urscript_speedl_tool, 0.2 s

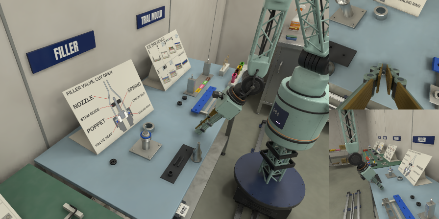R 201 717 861, -49 86 13, 26 0 97, 11. Base. Camera 751, 2 58 82, 100 -4 0

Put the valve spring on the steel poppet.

speedl(in_tool([0.050, -0.008, -0.058, 0.04, 0.04, 0.02]), a=5)
rq_move(242)
set_base([0.000, 0.000, 0.00])
